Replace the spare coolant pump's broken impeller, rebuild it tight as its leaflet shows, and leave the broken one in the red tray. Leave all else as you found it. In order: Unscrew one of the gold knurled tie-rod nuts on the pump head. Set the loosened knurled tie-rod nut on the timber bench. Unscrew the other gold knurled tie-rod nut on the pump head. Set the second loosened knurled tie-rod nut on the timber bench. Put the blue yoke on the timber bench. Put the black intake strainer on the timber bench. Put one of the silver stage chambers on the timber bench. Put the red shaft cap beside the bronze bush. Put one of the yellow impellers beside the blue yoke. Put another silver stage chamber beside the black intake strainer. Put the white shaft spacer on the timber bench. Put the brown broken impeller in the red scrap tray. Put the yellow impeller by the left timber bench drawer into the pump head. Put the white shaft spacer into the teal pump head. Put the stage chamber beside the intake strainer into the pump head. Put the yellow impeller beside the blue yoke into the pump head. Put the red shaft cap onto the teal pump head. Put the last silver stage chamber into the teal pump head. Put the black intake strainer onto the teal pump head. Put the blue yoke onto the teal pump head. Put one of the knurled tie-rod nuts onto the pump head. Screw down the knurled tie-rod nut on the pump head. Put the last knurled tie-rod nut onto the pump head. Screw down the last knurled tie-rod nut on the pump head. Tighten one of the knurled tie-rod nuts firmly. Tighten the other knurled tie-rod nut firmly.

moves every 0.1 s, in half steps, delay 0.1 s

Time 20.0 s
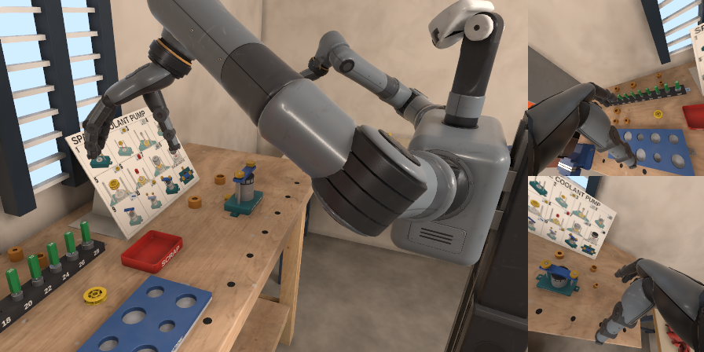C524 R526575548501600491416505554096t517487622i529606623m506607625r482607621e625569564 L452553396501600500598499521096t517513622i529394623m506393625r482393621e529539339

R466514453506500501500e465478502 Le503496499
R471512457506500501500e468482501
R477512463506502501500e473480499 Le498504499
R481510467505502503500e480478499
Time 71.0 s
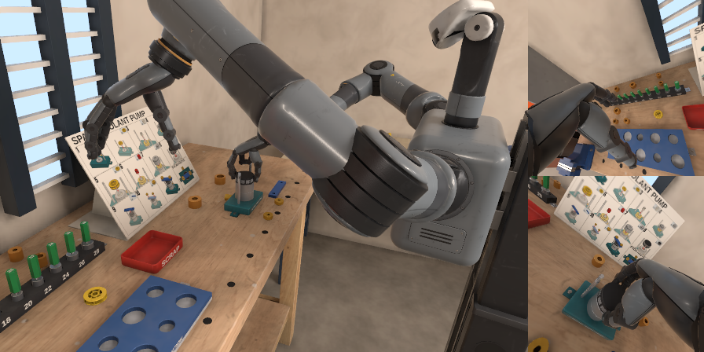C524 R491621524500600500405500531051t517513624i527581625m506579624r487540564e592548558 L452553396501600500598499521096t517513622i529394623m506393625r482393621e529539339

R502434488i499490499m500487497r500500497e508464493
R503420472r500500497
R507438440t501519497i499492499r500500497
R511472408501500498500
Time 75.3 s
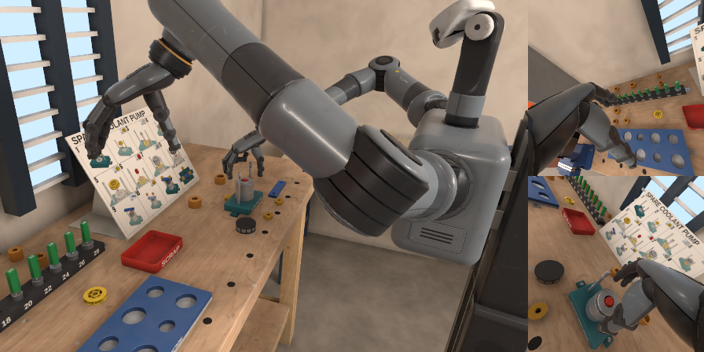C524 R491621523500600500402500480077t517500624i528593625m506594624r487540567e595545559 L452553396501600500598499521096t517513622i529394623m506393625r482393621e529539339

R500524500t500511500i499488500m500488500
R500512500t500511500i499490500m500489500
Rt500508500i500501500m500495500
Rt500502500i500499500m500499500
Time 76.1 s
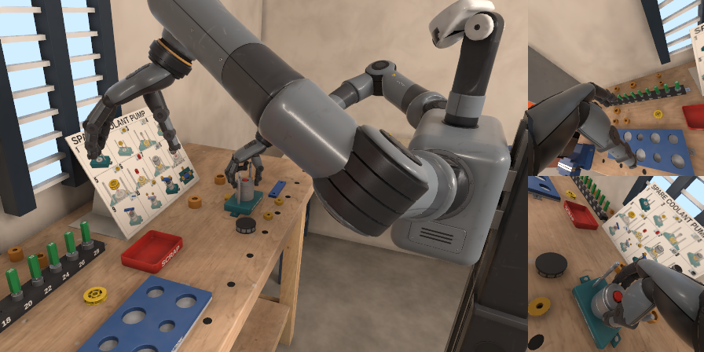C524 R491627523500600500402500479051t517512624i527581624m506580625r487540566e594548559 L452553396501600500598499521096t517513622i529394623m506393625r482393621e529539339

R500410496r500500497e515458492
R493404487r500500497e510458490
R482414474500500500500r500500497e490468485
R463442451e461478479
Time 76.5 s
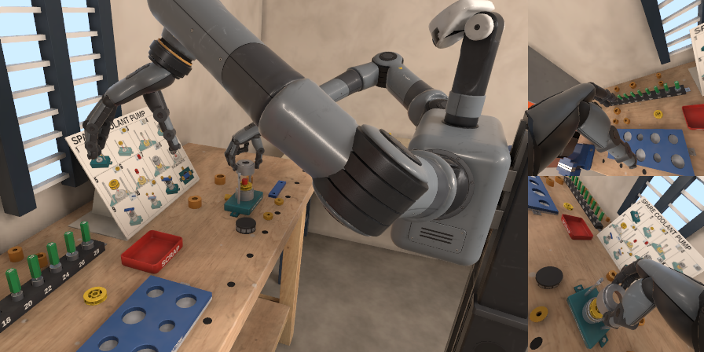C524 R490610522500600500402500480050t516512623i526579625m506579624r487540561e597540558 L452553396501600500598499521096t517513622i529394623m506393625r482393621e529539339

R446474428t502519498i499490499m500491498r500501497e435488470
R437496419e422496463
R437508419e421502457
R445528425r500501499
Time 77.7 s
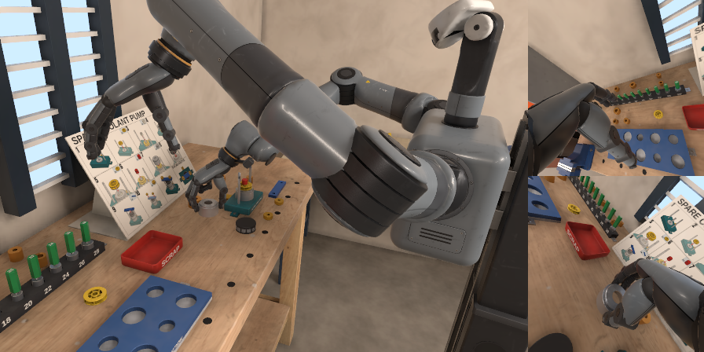C524 R466633491500600500402500480050t516512624i526579625m506579624r487542557e563554540 L452553396501600500598499521096t517513622i529394623m506393625r482393621e529539339

R501532503
R502514501
R503504499
hold
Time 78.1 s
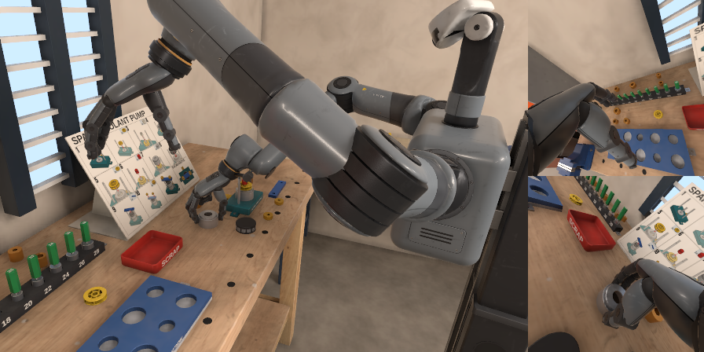C524 R466640491500600500402500480050t516512624i526579625m506579624r487542557e563559540 L452553396501600500598499521096t517513622i529394623m506393625r482393621e529539339

hold
Rt502515498i499492499m500493498r500501500
Rt501505500i500497500m500498500
R500500500t500499500i500501500m500501500r500499500
R500494500t500499500i500501500m500501500r500499500
R500472500t500498500i500502500m500502500
R501442503t500498500i500502500m500502500e506460501
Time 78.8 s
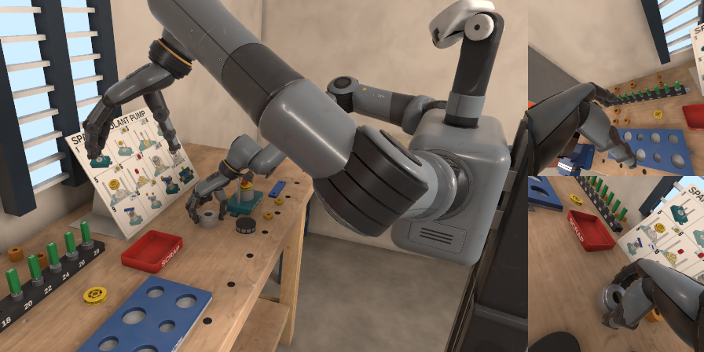C524 R466640491500600500402500480053t516511624i527581625m506580625r487542557e563559540 L452553396501600500598499521096t517513622i529394623m506393625r482393621e529539339

R504414505t500495500i501506500m500506500r500500502e514440503
R510400510i501506500m500506500r500499505
R521398525m500505500r500498506
R531408539r500499506
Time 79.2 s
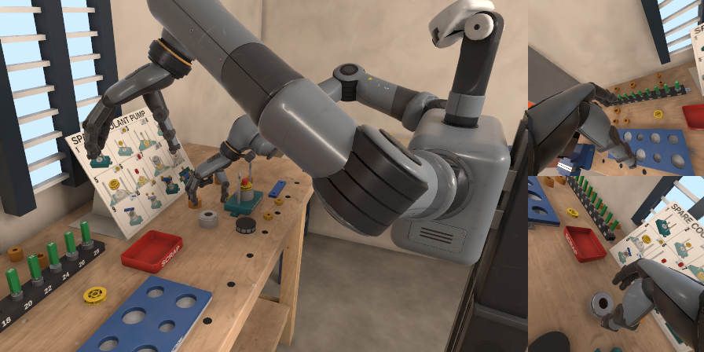C524 R467627492500600500402500480061t516507624i527585625m506585625r487542558e566548542 L452553396501600500598499521096t517513622i529394623m506393625r482393621e529539339

R546430559r500500505
R558454574e575470542
R564478584t501500500e580480541
R566496585e581492539
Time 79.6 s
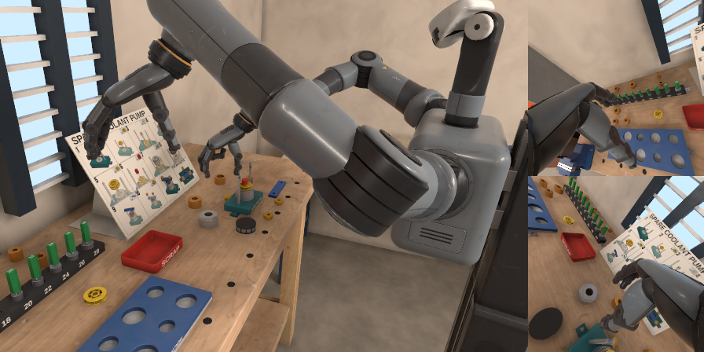C524 R475609502499600500402499480066t516505624i527588625m506588625r487540565e580540550 L452553396501600500598499521096t517513622i529394623m506393625r482393621e529539339

R561520580e574506535
R552538569e560512528
R532554542
R510552515
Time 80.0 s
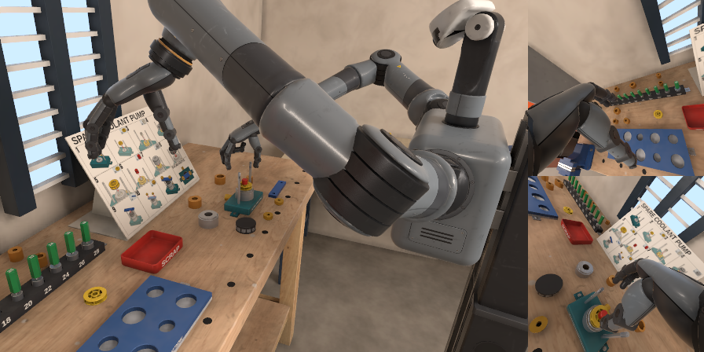C524 R488610519499600500402499480066t517505624i527588625m506588625r487540566e595540557 L452553396501600500598499521096t517513622i529394623m506393625r482393621e529539339

R500534500
hold
hold
hold
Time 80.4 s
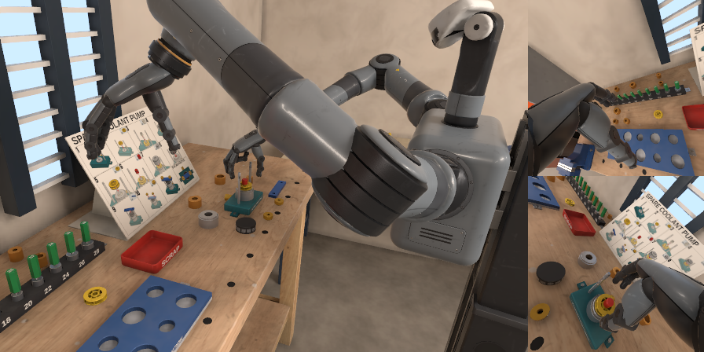C524 R491619523500600500402500479066t517505624i527588625m506588625r487540566e596543558 L451553396501600500598499521096t517513622i529394623m506393625r482393621e529539339

hold
hold
R499500502
R499500502
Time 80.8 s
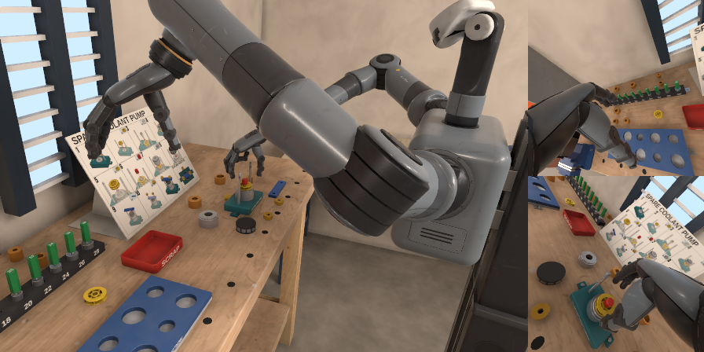C524 R491618523500600500402500480066t517505624i527588625m506588625r487540566e596543558 L452553396501600500598499521096t517513622i529394623m506393625r482393621e529539339

R499500502
hold
hold
R502522501t500503500i500498500m500497500
R504542502t500508500i499492500m500492500
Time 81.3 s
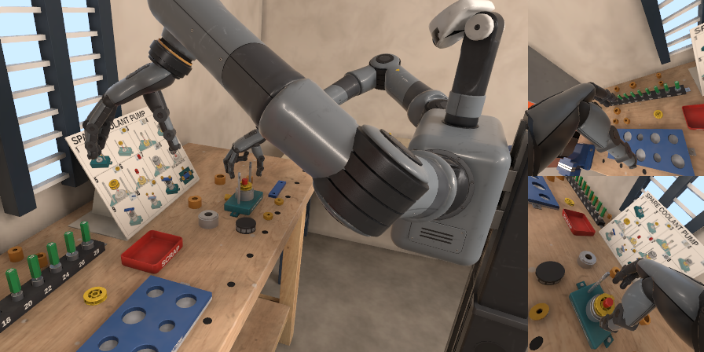C524 R491618523500600500402500480066t517505624i527588625m506588625r487540566e595543558 L452553396501600500598499521096t517513622i529394623m506393625r482393621e529539339

R504534502t500512500i499489500m500488500
Rt500511500i499489500m500488500
R500500500t500510500i499488500m500488500
Rt500509500i499487500m500488500
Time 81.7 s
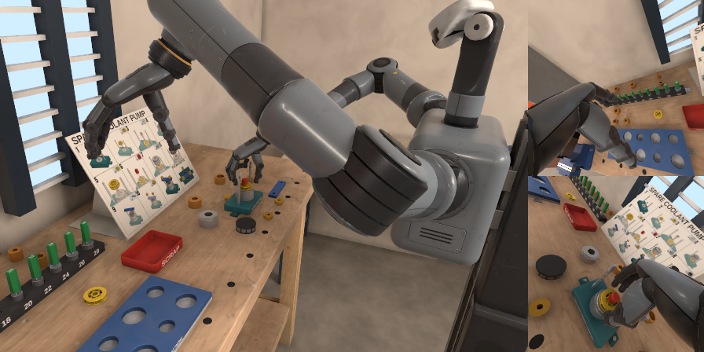C524 R491624523500600500402500480044t517516624i526577625m506576625r487540566e595546559 L452553397501600500598499521096t517513622i529394623m506393625r482393621e529539339

Rt500509500i499494500m500495500
Rt500509500i499495500m500495500
Rt501510498i499492498m500494498
Rt499500500i500497500m500498500
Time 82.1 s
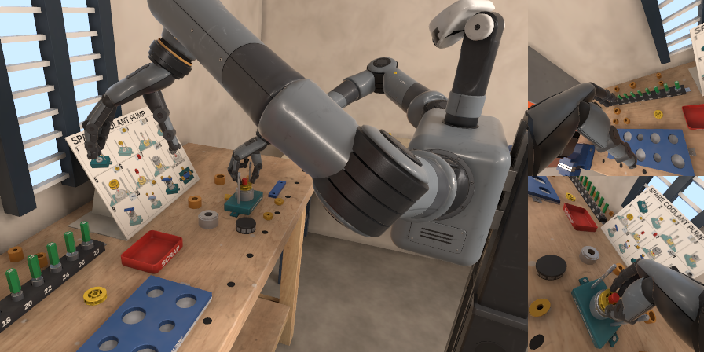C524 R491624523500600500402500480023t517527624i525566625m506566625r487540566e595546559 L452553396501600500598499521096t517513622i529394623m506393625r482393621e529539339

Rt499503500i500497500m500497500
Ri500501501m500497501
Rt500504500i500501500m500495500
Rt500504500m500495500
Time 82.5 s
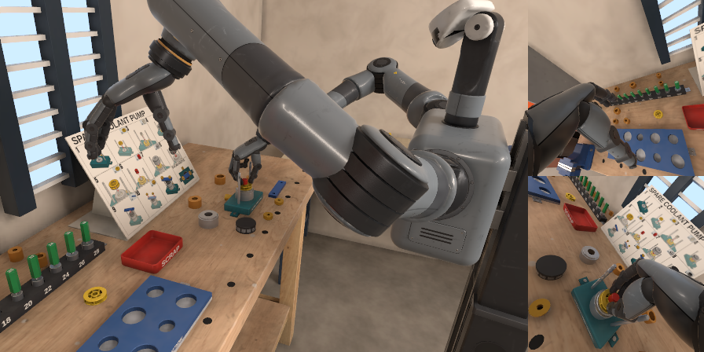C524 R491624523500600500402500480015t517530623i525562625m506562624r487540566e595546559 L452553396501600500598499521096t517513622i529394623m506393625r482393621e529539339

Rt500504500m500500499
Rt501511496i499493498m500494497
Rt503524490i499486495m500488494r500500497
Rm500487494
Rt503524490i499487496m500487494r500500497
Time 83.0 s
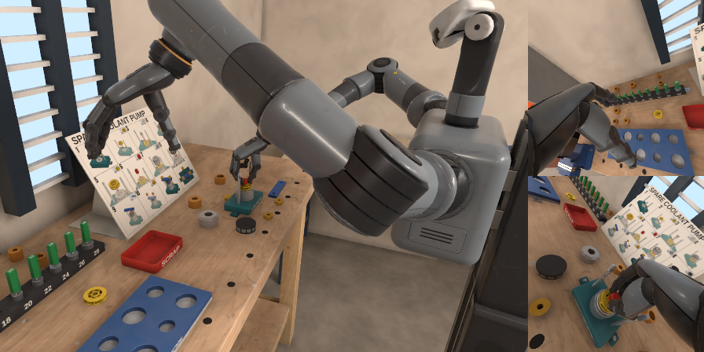C524 R491625523500600500402500480008t517535623i525561624m506559624r487541566e595546559 L452553396501600500598499521096t517513622i529394623m506393625r482393621e529539339

Rt504529487i499485495m500486493r500500497
Rt504531485i499484494m500485492
Rt505532484i499483493m500483492r500500497
Rr500500497
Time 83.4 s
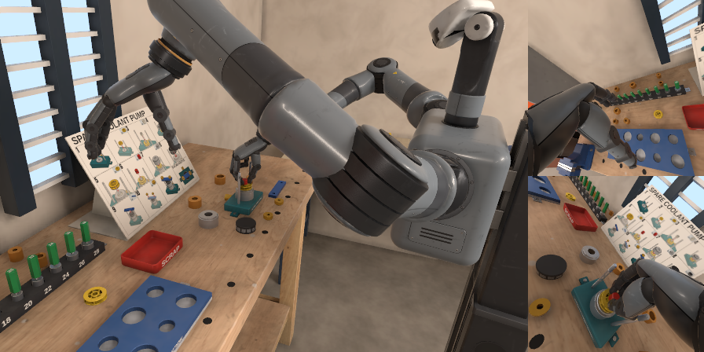C524 R491625523500600500402500480006t516536623i525560624m506558624r487541561e595546559 L452553396501600500598499521096t517513622i529394623m506393625r482393621e529539339

hold
Rr500501498
hold
hold
Rm500484491r500501499
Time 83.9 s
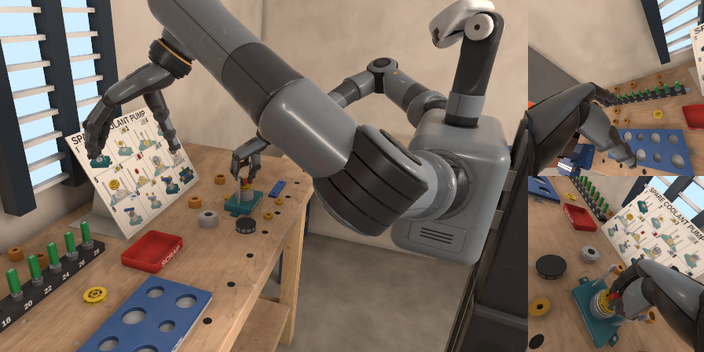C524 R491625523500600500402500480006t516536623i525560624m506557624r487542557e595546559 L452553396501600500598499521096t517513622i529394623m506393625r482393621e529539339

hold
R500490500
R500484500
R500480500t505534483i498481493m500483491
R500484500t505533483r500501499
R500486500t505531485i499482493m500484491
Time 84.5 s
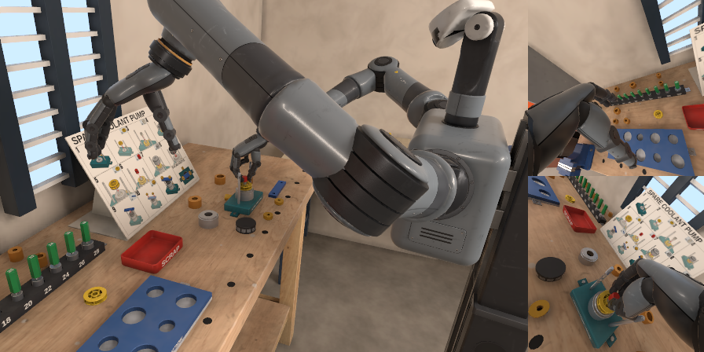C524 R491622523500600500402500480006t517536623i525560624m506557624r486542557e595545559 L452553396501600500598499521096t517513622i529394623m506393625r482393621e529539339

R500486500
hold
hold
hold
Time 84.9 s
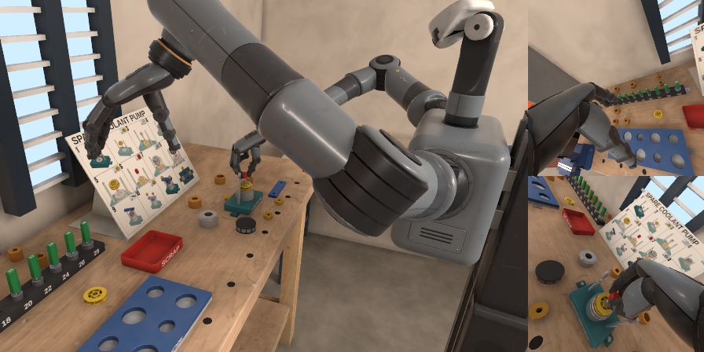C524 R491619523500600500402500480006t517536623i525560625m506557624r486543556e596544558 L452553396501600500598499521096t517513622i529394623m506393625r482393621e529539339

hold
hold
R502472501t504528487i499483493m500486492
R502444505t503524490i499486494m500488494e512474495
R501438537t503522491i499487495m500489494e522470496
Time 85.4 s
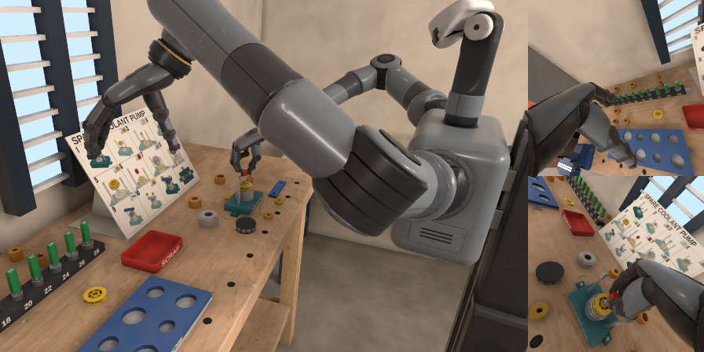C524 R491615524500600500402500480006t517536623i525560625m506557624r486543556e596543558 L452553396501600500598499521096t517513622i529394623m506393625r482393621e529539339

R504450573t502518493i499489496m500491495
R504472598t502516494i499490497m500492496
R503492608t502515495i499491497
R503500613
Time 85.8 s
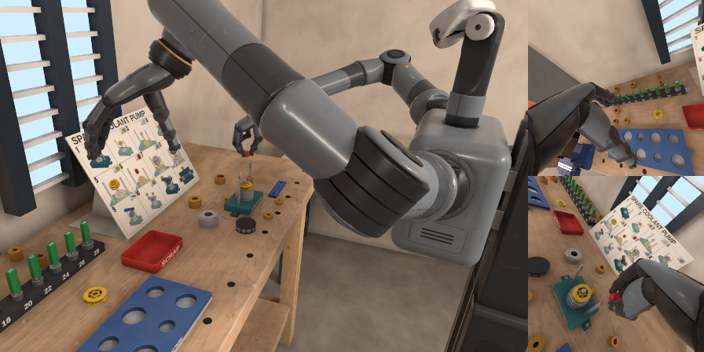C524 R492607540500600500402500480007t516536623i525560625m506558624r486543556e602540559 L452553396501600500598499521096t517513622i529394623m506393625r482393621e529539339

R502502610t502517494
R502508606t502519493i499490496m500491496e500516504
R504522602i499489496e491520504
R503550588e484528505
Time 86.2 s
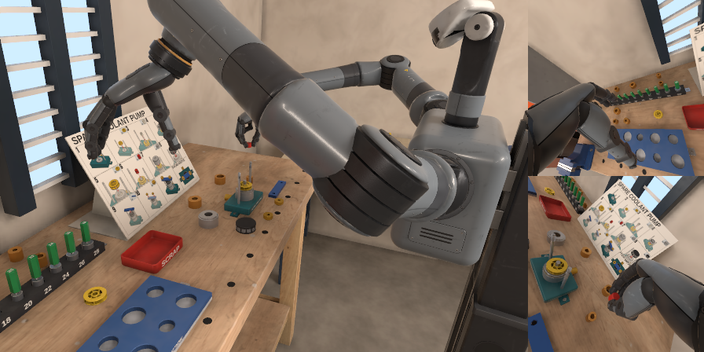C524 R493608564500600500402500480007t516535623i525560624m506558624r486543556e603544560 L452553396501600500598499521096t517513622i529394623m506393625r482393621e529539339

R500578568t503518494i499490497e478536504
R501596541e478540504
R500604516e480542503
R501598503e481538501
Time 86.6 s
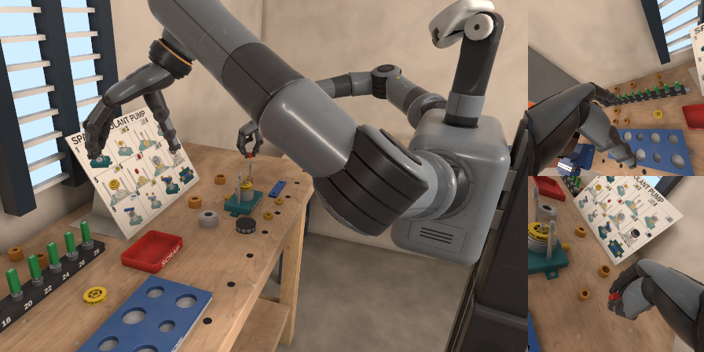C524 R493626576501600499402500479007t517535623i525560625m506558624r486543556e599551561 L452553397501600500598499521096t517513622i529394623m506393625r482393621e529539339

R500582500
R500558500
R500536500t501511496i499493497m500494497
R500516500
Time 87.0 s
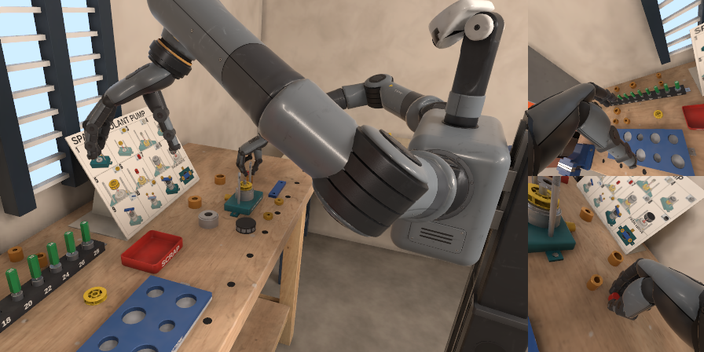C524 R493642576501600500402500479007t517535623i525560625m506558624r486543556e595559561 L452553396501600500598499521096t517513622i529394623m506393625r482393621e529539339

hold
Rt501513496
Rm500495498
Rt502512496
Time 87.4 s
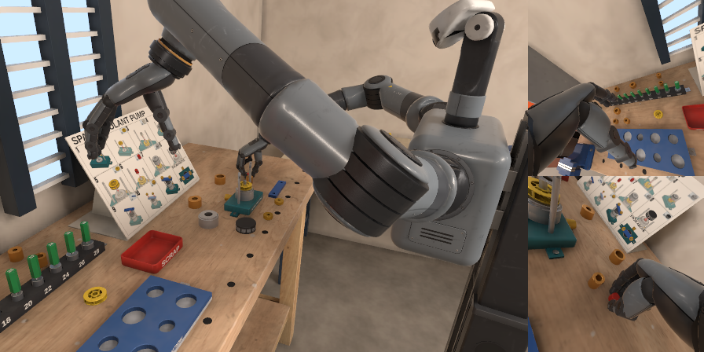C524 R493643576500600500402500479007t516535623i525560624m506558624r486543556e595560561 L452553396501600500598499521096t517513622i529394623m506393625r482393621e529539339

hold
Rt501506498i500497499m500497499
R500498500t499500500i500499500m500499500
Rt500499500i500501500m500501500
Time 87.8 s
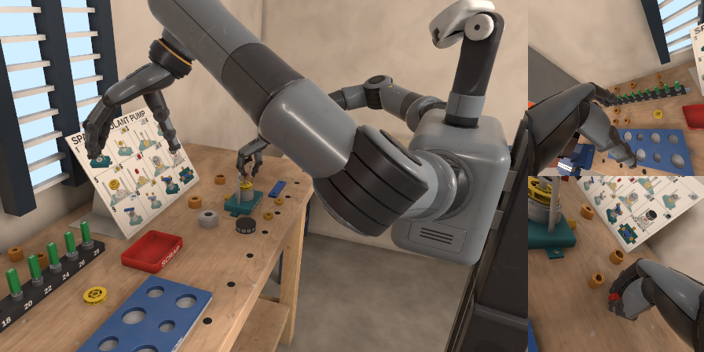C524 R493643576500600500402500479008t516534623i525561624m506558625r486543556e595560561 L452553396501600500598499521096t517513622i529394623m506393625r482393621e529539339

R500496500t500499500i500501500m500502500
Rt500498500i500502500m500502500
R500496500t500498500i500503500m500503500
R500484500t500491500i501509500m500511499r500498504
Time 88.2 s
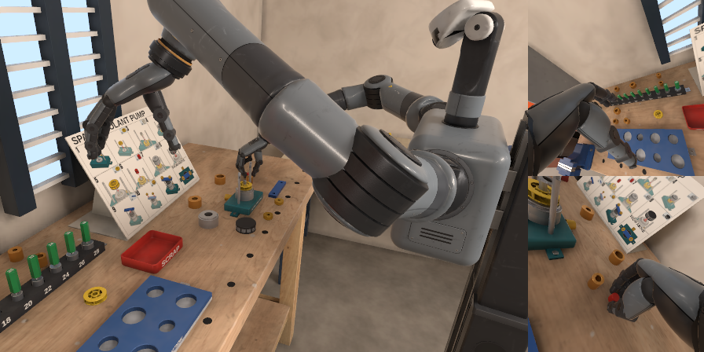C524 R493642576500600500402500479013t516532623i525563624m506560625r486543556e595560561 L452553396501600500598499521096t517513622i529394623m506393625r482393621e529539339

R500460500t501487500i501514500m500515500r500499505
R500432500t501483500i502517500m500518500r500499505
R502410496t500482500i502517500m500517500r500499505e519458499
R502402488500500500500t500486500m500513500r500499505e520452497
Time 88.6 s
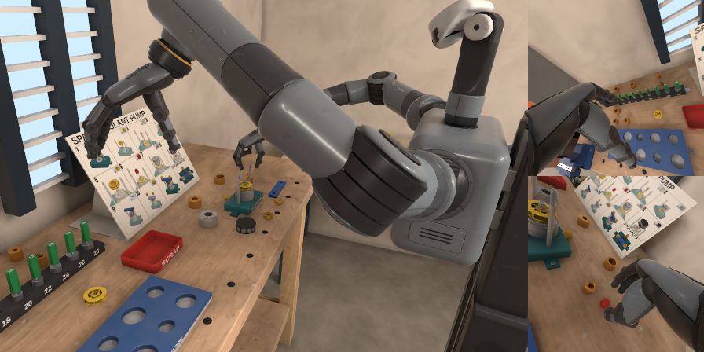C524 R493632576500600500402500480046t517516623i527579625m506578625r487542561e597556562 L452553396501600500598499521096t517513622i529394623m506393625r482393621e529539339

R500402470m500507500r500499504
R498414449
R498434428
R497456412r500500501
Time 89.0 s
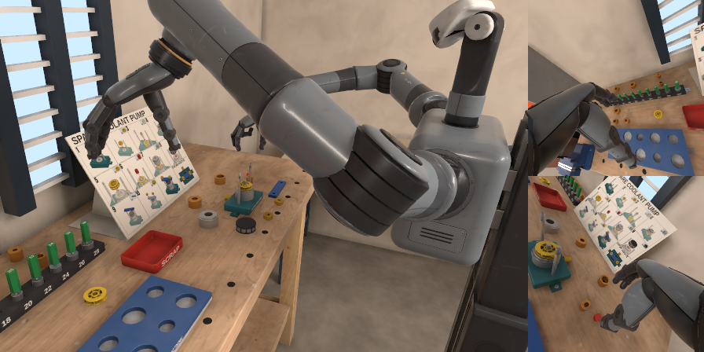C524 R493614570500600500402500480065t517506623i527588625m506588625r487540566e602547561 L452553396501600500598499521096t517513622i529394623m506393625r482393621e529539339

R496476402e502472492
R496492398
R495498395
R497502396
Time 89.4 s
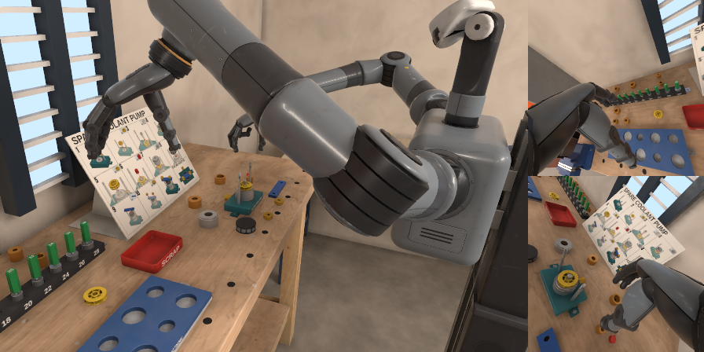C524 R492607547500600500402500480066t517505623i527588625m506588625r487540567e603541559 L452553396501600500598499521096t517513622i529394623m506393625r482393621e529539339

R497504396
R496522410e473492490
R496554435
R499570463
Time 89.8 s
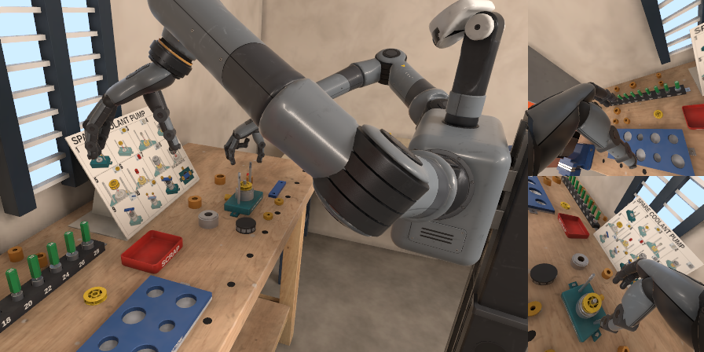C524 R491611526500600501402500480066t517505623i527588625m506588625r487540567e599539558 L452553396501600500598499521096t517513622i529394623m506393625r482393621e529539339

R500566487
R501544498
R502520501
hold
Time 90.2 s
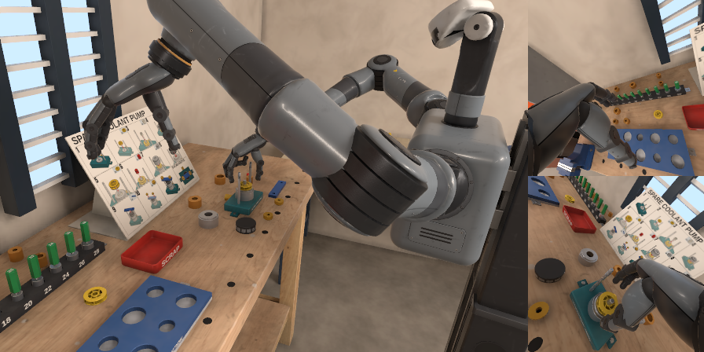C524 R490622523500600500402500480066t517505623i527588625m506588625r487540567e594544558 L452553397501600500598499521096t517513622i529394623m506393625r482393621e529539339

hold
hold
R501518503t500507500i499494500m500494500
R503534504t500512500i499488500m500489500
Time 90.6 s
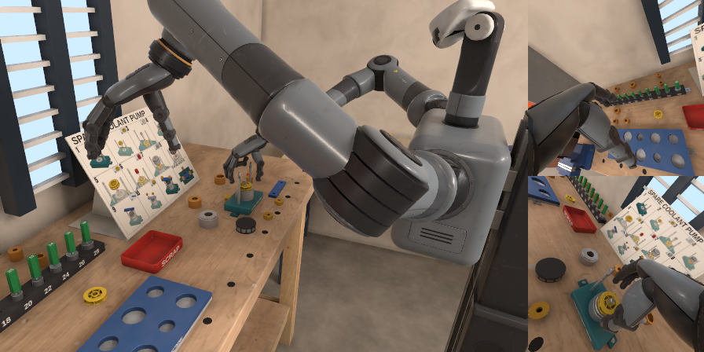C524 R491623523500600500402500480065t517505623i527587625m506588625r487540567e594544558 L452553396501600500598499521096t517513622i529394623m506393625r482393621e529539339

R502528501t500513500i499488500m500488500
Rt500511500i499488500m500488500
Rt500509500i500495500m500493500
Rt500498500i500500499m500500499
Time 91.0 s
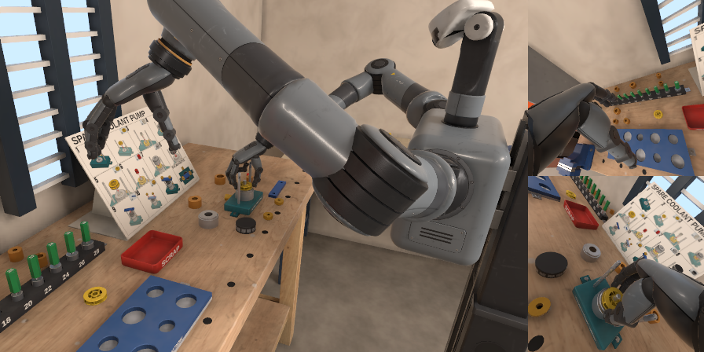C524 R491628523500600500402500480040t516518624i526574625m506574625r487540567e593547559 L452553396501600500598499521096t517513622i529394623m506393625r482393621e529539339

Rt501505499i500498499m500498498r500500499
R500496500t501511498i500495499m500495498r500500497
R500480500t501515497i499493499m500493498
R500458500r500500497
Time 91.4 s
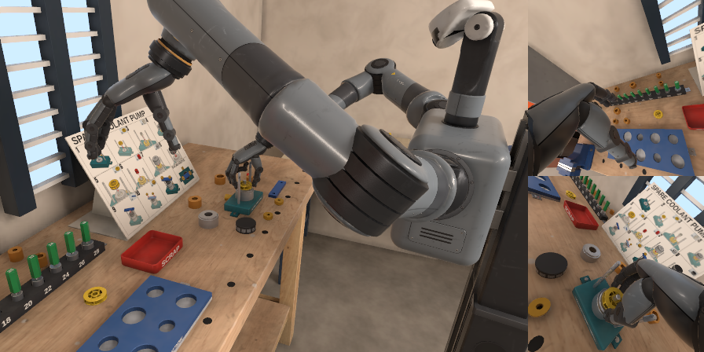C524 R491627523500600500402500480039t517518623i526574624m506574624r487541565e594547558 L452553396501600500598499521096t517513622i529394623m506393625r482393621e529539339

R500432500t501515497i499491499m500491498r500500497e513464493
R504414505r500500497e518458492
R514418528r500500497
R526438557i499492499r500500497
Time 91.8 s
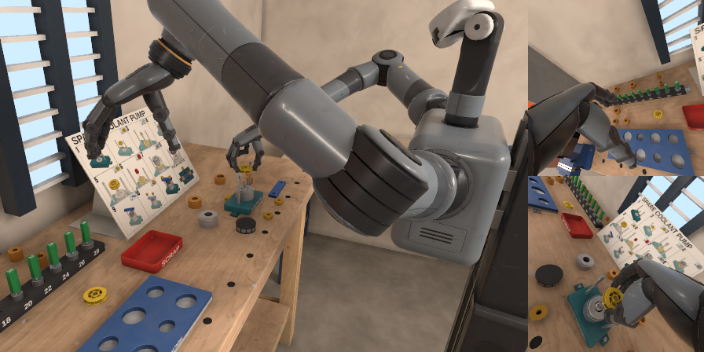C524 R491614524499600500402499480038t516519623i526573624m506574624r487541562e597540558 L452553396501600500598499521096t517513622i529394623m506393625r482393621e529539339

R535466582
R542490595r500501498
R545500599
R543500598e547504505
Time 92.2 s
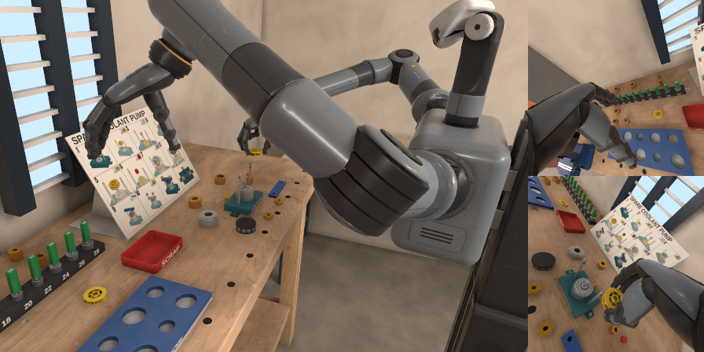C524 R499606542499600500402499480038t516519623i526573625m506574624r487541558e609539560 L452553396501600500598499521096t517513622i529394623m506393625r482393621e529539339

R541504597r500501499e542504502
R542510595e535508503
R541526592
R537540588
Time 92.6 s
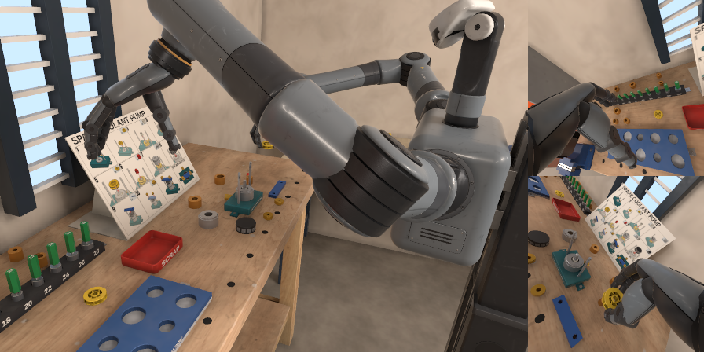C524 R509607563500600500402499480038t516519623i526573625m506574624r487542557e619541560 L452553396501600500598499521096t517513622i529394623m506393625r482393621e529539339

R532562576
R526578562
R518592543
R511598526e478524507
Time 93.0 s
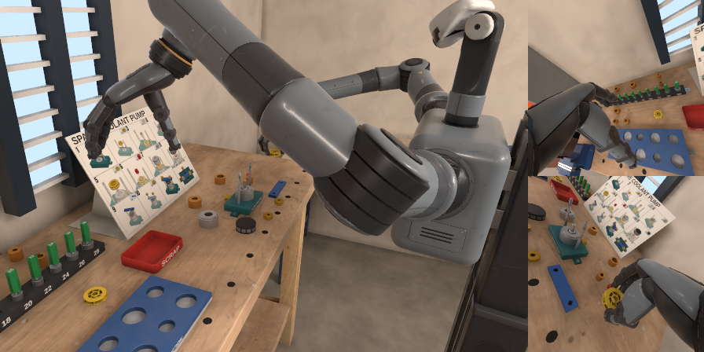C524 R515622578500600500402500480038t516519623i526573625m506574624r486542557e620545562 L452553396501600500598499521096t517513622i529394623m506393625r482393621e529539339

R505590512
R502574505
R502552501
R500532500
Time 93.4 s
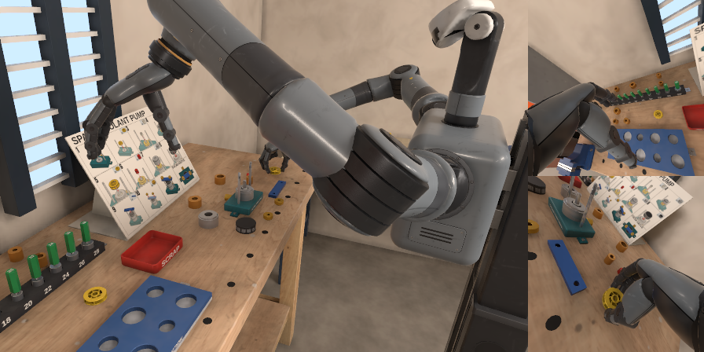C524 R516640581500600500402500479038t516519623i526573625m506574624r486542557e615551563 L452553396501600500598499521096t517513622i529394623m506393625r482393621e529539339

R500514500
R501504498
hold
hold
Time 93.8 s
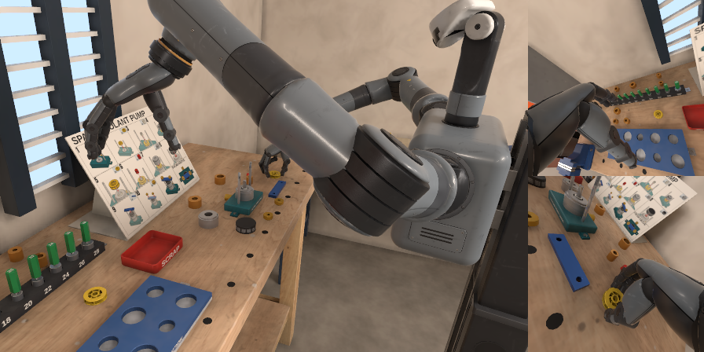C524 R517643581500600500402500479038t516519623i526573625m506574624r486542557e614553564 L452553396501600500598499521096t517513622i529394623m506393625r482393621e529539339

R500500500t502512498i500494499m500494499
Rt501504500i500498500m500498500
R500498500t500499500i500501500m500501500
R500492500t500499500i500501500
R500470500t500499500i500502500m500502500
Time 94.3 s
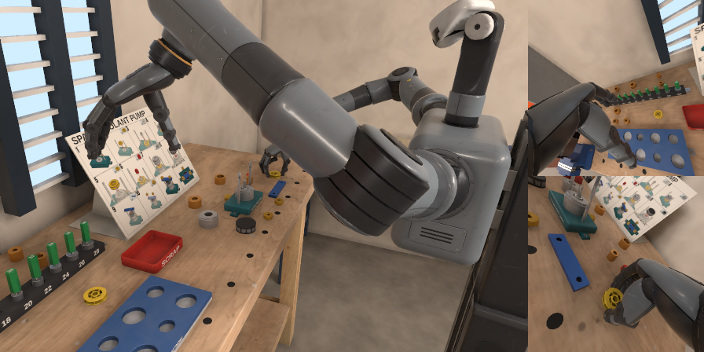C524 R517643581500600500402500479039t516518623i526573625m506574625r486542557e614553564 L452553396501600500598499521096t517513622i529394623m506393625r482393621e529539339

R500444500t500498500i500502500m500502500
R498418495t500495500i501507500m500506500r500499501e523466492
R494402486t500490500i501512500m500511500r500499505
R488400471t500485500i501515500m500515500r500499505
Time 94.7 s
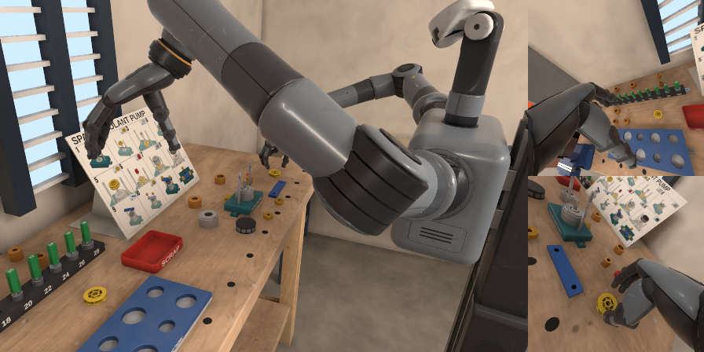C524 R516634581500600500402500480044t516515623i526576625m506577625r487542557e618548563 L452553397501600500598499521096t517513622i529394623m506393625r482393621e529539339

R482408457i501512500m500512500r500499506
R473422440t501493500m500507500r500499505
R465438425
R460460410r500500502e478480495
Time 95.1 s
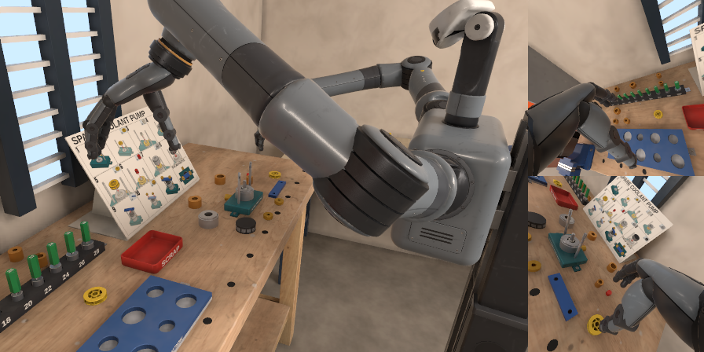C524 R513612571500600500402500480076t516500623i528593625m506593625r487540564e621543561 L452553396501600500598499521096t517513622i529394623m506393625r482393621e529539339

R458476405e469482495
R457490402e462486495
R457498402e455490494
R457500402e449492493
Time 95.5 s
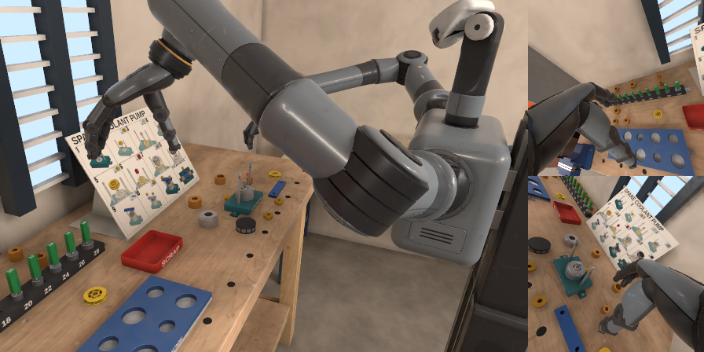C524 R505605554500600500402500480077t517499624i528593625m506594625r487540566e614539560 L452553396501600500598499521096t517513622i529394623m506393625r482393621e529539339

R458502405e447490490
R459512408e441492487
R462528414
R476560444
